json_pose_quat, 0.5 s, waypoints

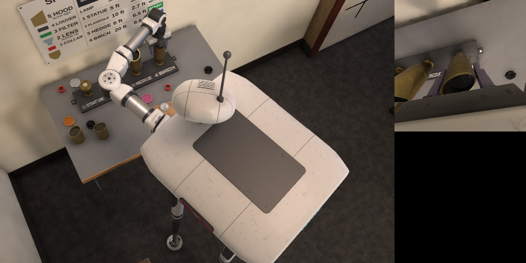R 702 -304 132, 0 0 -100, -30 -95 0, 60. Base. Camera -163 439 1719, 25 -32 -91, -72 -69 5
{"arm": {"position": [0.702, -0.304, 0.132], "rotation": [0.000, -0.989, 0.151, 0.001], "gripper": 0.060}, "base": [0.000, 0.000, 0.000]}

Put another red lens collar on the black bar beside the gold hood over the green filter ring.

{"arm": {"position": [0.702, -0.304, 0.142], "rotation": [0.000, -0.989, 0.147, 0.001], "gripper": 0.071}, "base": [0.000, 0.000, 0.001]}
